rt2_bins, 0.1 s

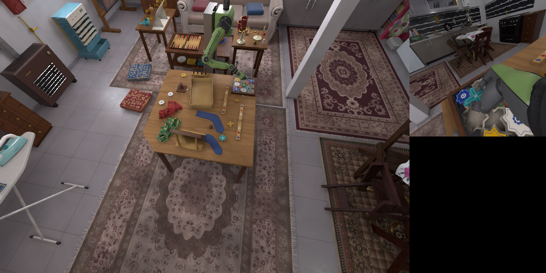R 386 -296 98, 48 53 -70, 72 -69 -2, 15, tips 15 25 124, 15 66 125, 6 44 63, -10 44 56. Base. Camera 435 -1903 1482, -17 46 -87, 96 29 -3

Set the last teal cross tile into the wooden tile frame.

0 121 124 121 127 128 131 255 128 128 128 128 128 128 128 128 128 128 128 128 128 128 128
